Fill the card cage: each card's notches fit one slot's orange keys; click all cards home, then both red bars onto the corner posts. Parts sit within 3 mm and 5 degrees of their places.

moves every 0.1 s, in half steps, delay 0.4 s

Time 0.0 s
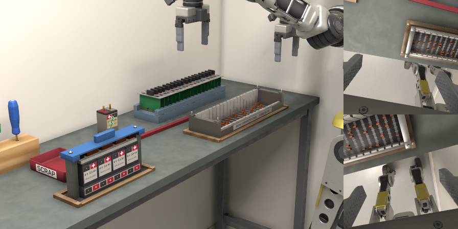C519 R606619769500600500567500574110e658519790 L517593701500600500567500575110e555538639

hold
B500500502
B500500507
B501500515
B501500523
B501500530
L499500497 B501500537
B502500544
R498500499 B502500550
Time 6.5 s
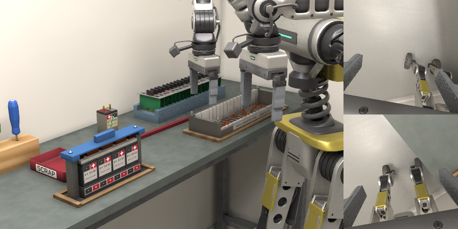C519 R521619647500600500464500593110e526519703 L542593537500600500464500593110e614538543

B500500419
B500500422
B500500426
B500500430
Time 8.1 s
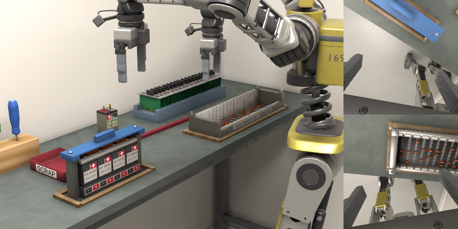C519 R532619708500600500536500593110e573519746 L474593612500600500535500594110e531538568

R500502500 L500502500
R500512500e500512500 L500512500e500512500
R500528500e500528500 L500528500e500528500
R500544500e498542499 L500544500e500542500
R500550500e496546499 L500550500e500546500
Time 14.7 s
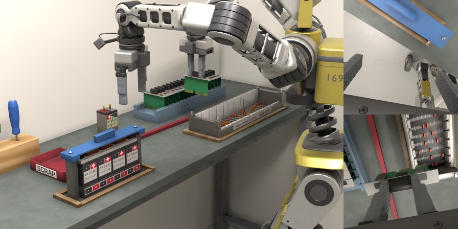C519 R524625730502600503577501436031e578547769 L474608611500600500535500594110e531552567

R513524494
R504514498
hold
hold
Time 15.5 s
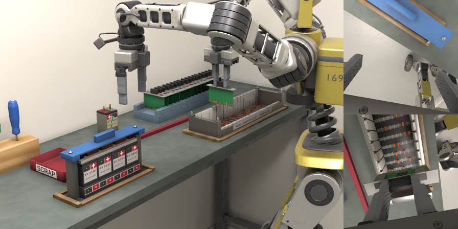C519 R542632723503600504577500436031e582545770 L474607611500600500535500594110e531552567

R498532499502500501500e481518500
R499530502
R498534503e484524506
R496536502e482534512
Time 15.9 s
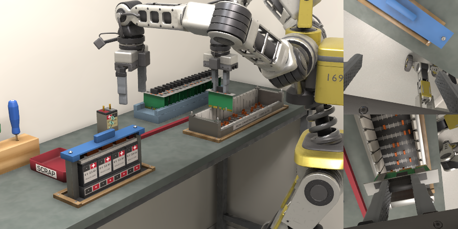C519 R542637722503600504577500436031e579548771 L474608611500600500535500594110e531552567

R497536501e483532508
R500534500e485524505
R500534500e485528505
R500532500e487532508
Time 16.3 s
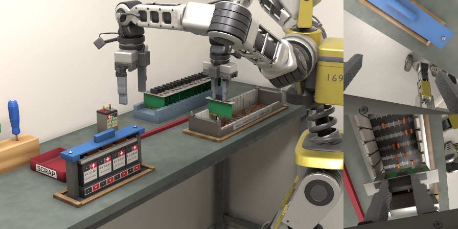C519 R541644723503600505577501436031e575552771 L474607611500600500535500594110e531552567

R500530500e488528507
R500526500e491522506
R500532500e487522501
R500532500e488518500
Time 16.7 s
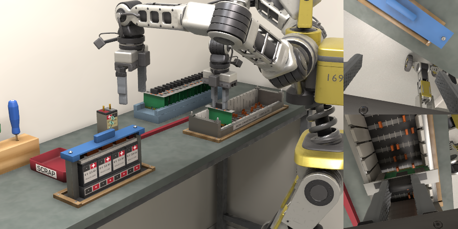C519 R541652722503600505577501436031e572559773 L474608611500600500535500594110e531552567

Re489514498
R500522500
R500512500
R500510500
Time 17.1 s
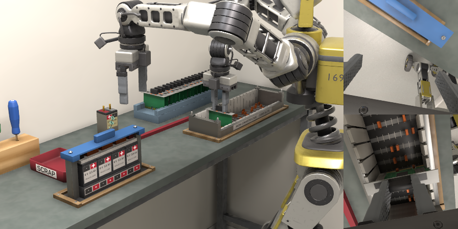C519 R541654723502600505577501436031e570562774 L474607611500600500535500594110e531552567

hold
hold
hold
R498502499
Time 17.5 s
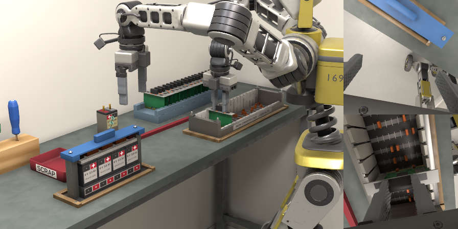C519 R541654723502600505577501436031e571562774 L474608611500600500535500594110e531552567

R498496499
hold
R498494499
hold
hold
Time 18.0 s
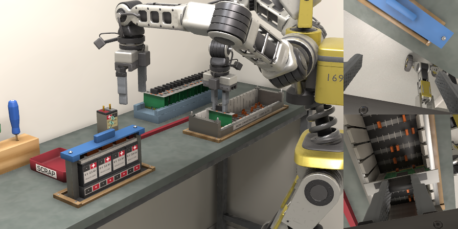C519 R541654723502600505577501436031e571562774 L474607611500600500535500594110e531552567

R498494499500498500519
hold
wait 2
R502484501
R499452502
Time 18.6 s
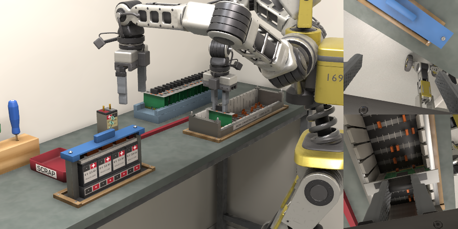C519 R541653723502600505577501437045e571562774 L474607611500600500535500594110e531552567

R482432512
R455430528498500499500
R429448542497500501500e514492504
R413474553e496504499
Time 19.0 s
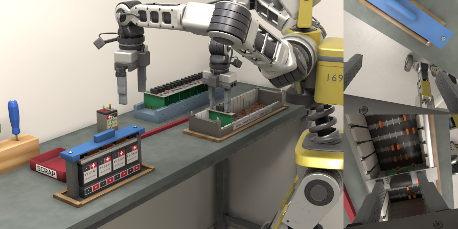C519 R541650723502600505577501437050e571561774 L474607611500600500535500594110e531552567

R405494558497500501500e481516497
R402500558
R402500558498500503500
R402500558
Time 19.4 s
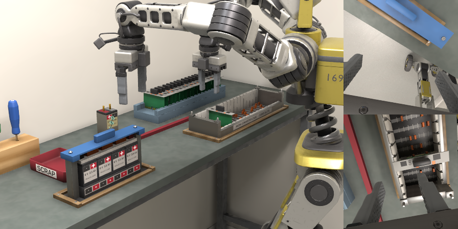C519 R530637729502600503577501437050e577558776 L474608611500600500535500594110e531552567

R405500558499500502500
R406500556499500502500
R415500550
R429500542
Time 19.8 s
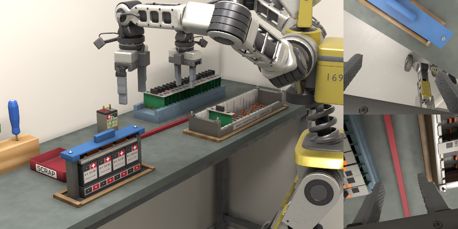C519 R509637742501600501577500437050e571562774 L474607611500600500535500594110e531552567

R446500532
R464502522
R480502513
hold
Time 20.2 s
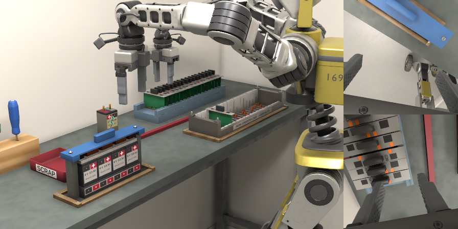C519 R491636753501600500577499437050e561569769 L474607611500600500535500594110e531552567

hold
hold
R498518499499502502500
R495536497
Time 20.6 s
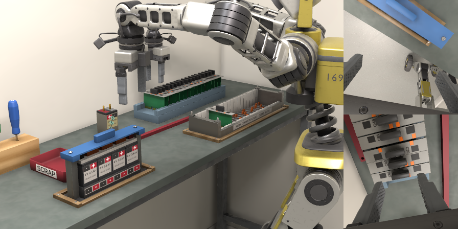C519 R484636757501600500577500437050e555573763 L474607611500600500535500594110e531552567

R497544498
R497540498
R500532500
R500522500
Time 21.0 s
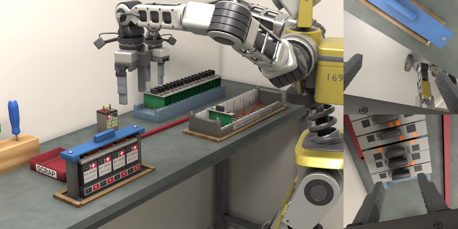C519 R484639757500600500577500436050e555573763 L474607611500600500535500594110e531552567

hold
hold
hold
R500500500500500500460
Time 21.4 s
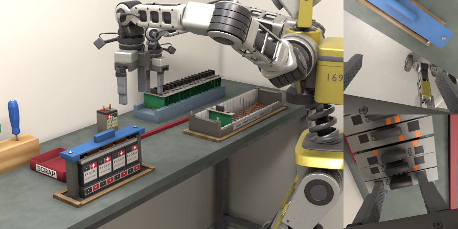C519 R483646757500600500577500436050e554578763 L474607611500600500535500594110e531552567

R500500500500500500460
R500500500500500500462
hold
R501484498
R503458499e506472499
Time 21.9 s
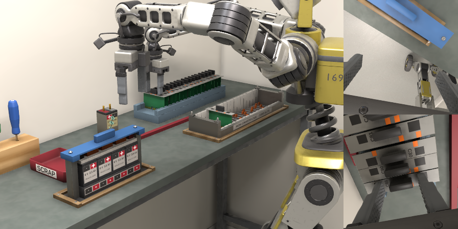C519 R483647757500600500577500436038e554578763 L474607611500600500535500594110e531552567

R511432490
R527416477
R548418462
R568436451
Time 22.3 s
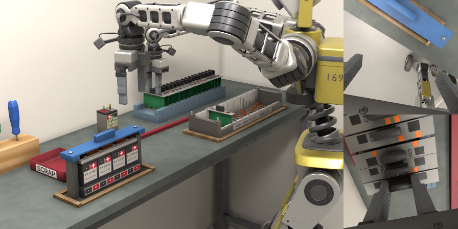C519 R484646757500600500577500436031e554578763 L474608611500600500535500594110e531552567

R584460447501500498500
R594480451e557458530
R600496456501500496500
R603504455501500496500
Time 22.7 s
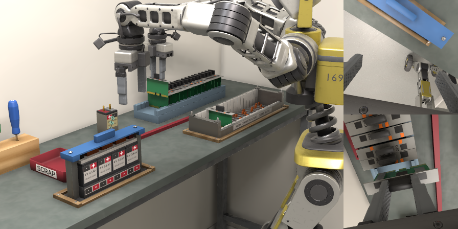C519 R489630752499600500577501436031e560567766 L474608611500600500535500594110e531552567

R604506458502500497500
R604508458
R601508458e544486517
R597508458499500497500e538484511
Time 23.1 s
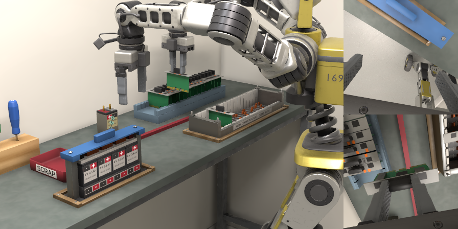C519 R508625742500600501577501436031e572558773 L474608611500600500535500594110e531552567

R585514465
R565524473
R541530484
R521528490
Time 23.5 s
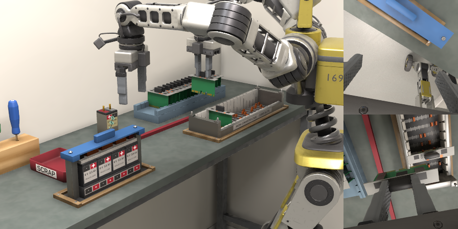C519 R530626733501600502577501436031e582555778 L474607611500600500535500594110e531552567

R508520495
hold
hold
hold
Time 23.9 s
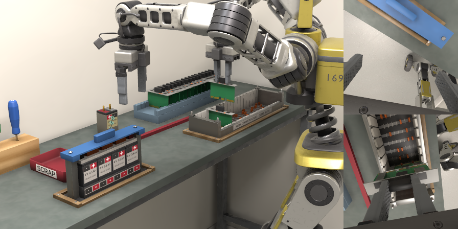C519 R544630727502600502577500436031e587554779 L474607611500600500535500594110e531552567

R497518501502500501500
R497534501
R500538500502500501500
R500530500
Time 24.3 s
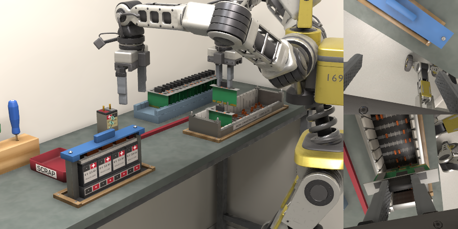C519 R545633726502600502577500436031e586555780 L474607611500600500535500594110e531552567

R499530502e486506496
R496532502
R496534502
R499536502502500501500
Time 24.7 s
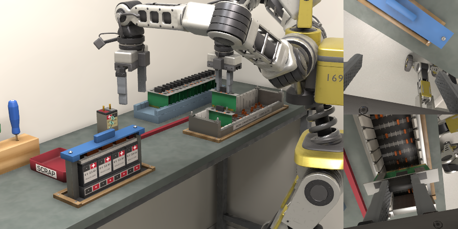C519 R545638727501600503577501436031e583557779 L474607611500600500535500594110e531552567

R500536500
R500536500500500500500e486526503
R501532498e490532508
R501528498e492532509
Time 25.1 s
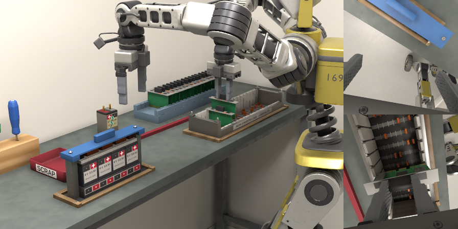C519 R545645727501600503577501436031e580559779 L474607611500600500535500594110e531552567

R500526500e491520503
R500530500e488518500
R500532500
hold
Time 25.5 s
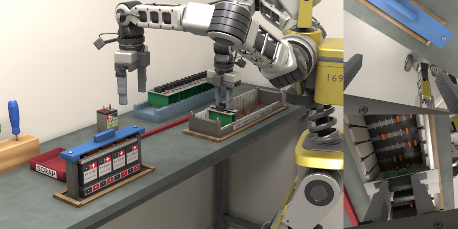C519 R545653727502600504577501436031e577564779 L474608611500600500535500594110e531552567

R500522500
R500512500
R500504500
R500496500
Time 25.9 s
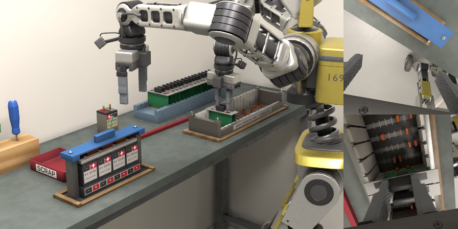C519 R545654727501600504577502436031e577566780 L474607611500600500535500594110e531552567

hold
hold
hold
hold
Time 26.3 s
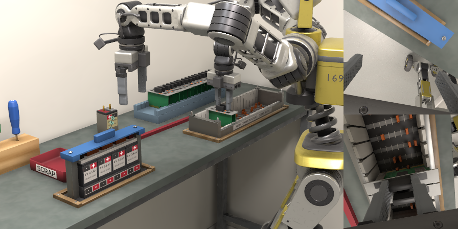C519 R545654727501600504577501436031e577566780 L474608611500600500535500594110e531552567

R500496500500500500519
hold
hold
hold
R500494500
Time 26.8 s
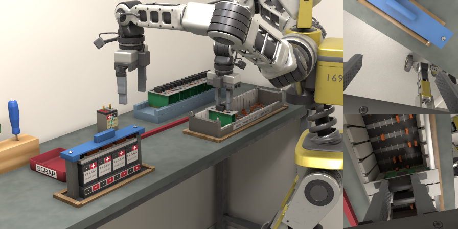C519 R545654727501600504577501436031e577566780 L474607611500600500535500594110e531552567

R500466500
R492438505
R468428520
R441436536498500499500e518482502
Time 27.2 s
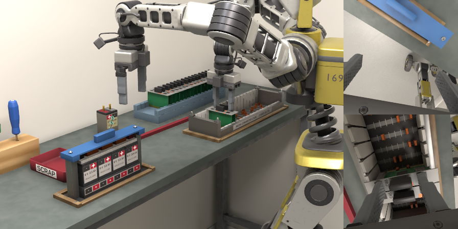C519 R545653727501600504577501436050e577566780 L474607611500600500535500594110e531552567

R421460549497500501500e501492496
R409484555
R404498559497500501500
R402500558
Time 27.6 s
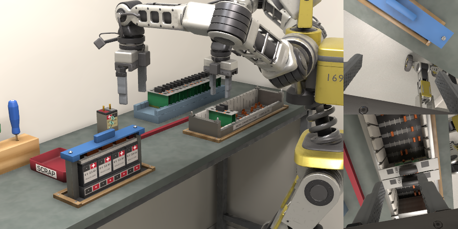C519 R540640730501600504577501436050e581562781 L474607611500600500535500594110e531552567

R402500558499500502500
R402498558
R405500558499500502500e452518471
R409500555
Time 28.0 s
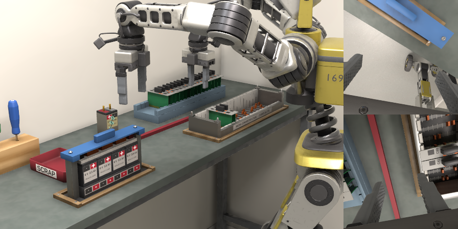C519 R521637741501600501577500436050e579563780 L474607611500600500535500594110e531552567

R422500547
R437500538
R454500527
R470500516
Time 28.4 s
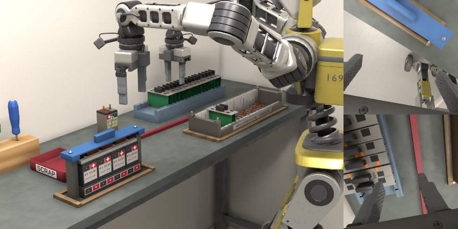C519 R501636754501600500577499436050e569567775 L474608611500600500535500594110e531552567

R486500507501500503500
hold
hold
hold
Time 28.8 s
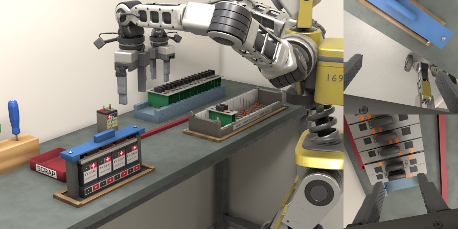C519 R489636761501600500577499436050e560572768 L474607611500600500535500594110e531552567

R498518499
R498536496500498500500
R499546497
R499542497
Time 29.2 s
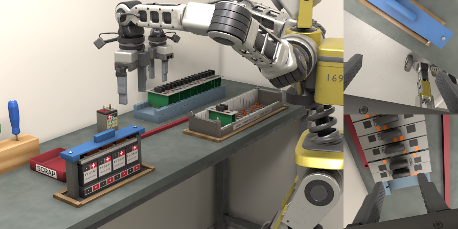C519 R488636762500600500577500436050e559573767 L474607611500600500535500594110e531552567

R500532500
R500522500
R500510500
hold
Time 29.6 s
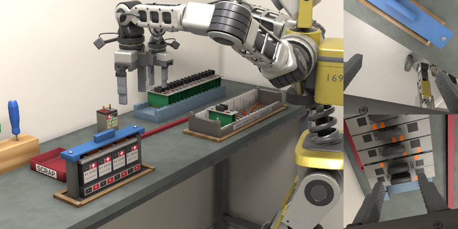C519 R487643761500600500578500437050e558576767 L474607611500600500535500594110e531552567

hold
R500500500500500500460
R500500500500500500460
R500500500500500500465
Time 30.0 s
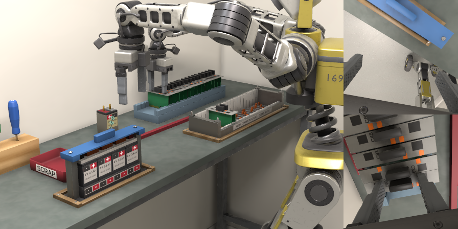C519 R487647761500600500578500437050e558578768 L474607611500600500535500594110e531552567

hold
R500496500
R501472498
R505442496
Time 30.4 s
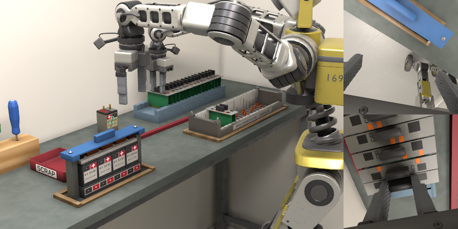C519 R487647761500600500578500437031e558578768 L474607611500600500535500594110e531552567

R520420484
R538414470e533440515
R563426462
R583446461
